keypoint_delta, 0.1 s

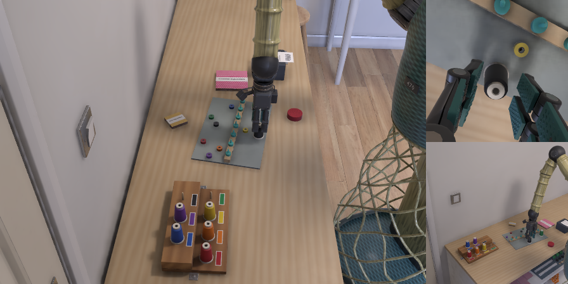R 161 1013 1238, 0 100 0, 6 0 100, 44. Base. Camera 1080, 0 67 75, 100 0 0

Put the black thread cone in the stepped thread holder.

R500506499500501500500500500 B500500500
